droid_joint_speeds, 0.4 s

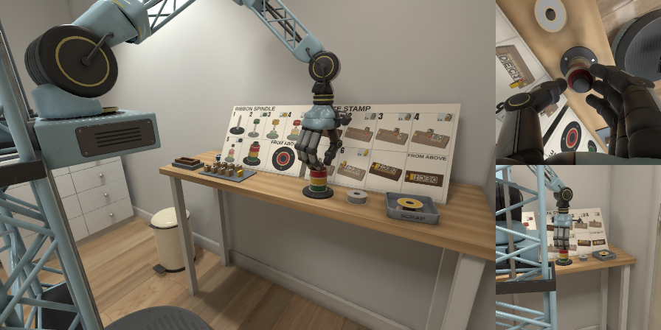R joints -11 51 -45 110 52 44 131, 626 -234 112, -2 1 -100, -96 28 2, 42, tips 0 -31 175, 30 26 177, 0 34 179, -30 26 177. Torso joints 575. Base. Camera -13 -654 347, 60 74 -31, 76 -65 -6

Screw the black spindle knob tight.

[-0.03, -0.05, -0.05, 0.01, -0.05, 0.05, 0.04, 0.67, 0.000, -0.017, 0.000, 0.000, 0.018, 0.000, 0.000, 0.011, -0.003, 0.000, 0.021, 0.000, 0.000, 0.000, 0.000, 0.000]
